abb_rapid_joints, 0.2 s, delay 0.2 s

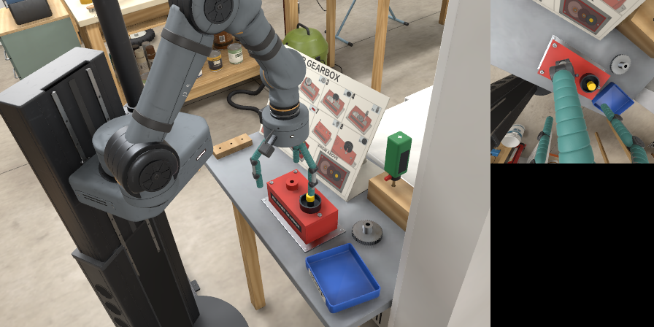R joints 34 -98 31 119 -9 35 -74, 331 201 1009, 0 -1 -100, 78 63 -1, 128. Torso joints 882. Base. Camera 675 -490 1722, -43 64 -64, 88 47 -11
MoveAbsJ [34.1,-98.2,30.6,119.2,-9.2,35.5,-73.9], vmax, fine, tool0;
g_MoveTo 128.0;
Set_torso [881.8];
Set_base [0.0,0.0,0.0];

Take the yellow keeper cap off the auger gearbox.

MoveAbsJ [34.0,-98.3,30.7,119.2,-9.2,35.4,-73.8], vmax, fine, tool0;
Set_base [82.3,-55.7,11.5];
